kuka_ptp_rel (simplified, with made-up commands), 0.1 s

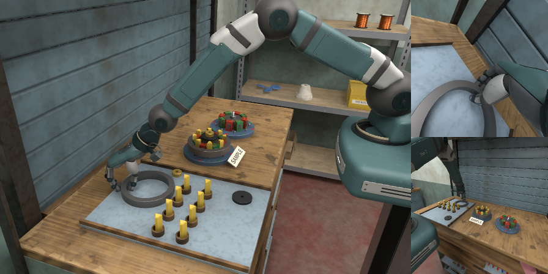R joints -16 55 86 2 -1, 698 194 24, 1 -1 -100, 96 29 0, 21, tips 15 29 125, 21 64 126, 4 65 126. Torso joints 656. Base. Camera 270 846 571, 25 -85 -46, -95 -30 3

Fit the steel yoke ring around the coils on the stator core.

GRIP(11.3)
SET_thumb({thumb_x -0.1, thumb_y 2.6, thumb_z -0.1})
SET_index({index_x 0.0, index_y -3.1, index_z 0.0})
SET_middle({middle_x 0.0, middle_y -3.0, middle_z 0.0})
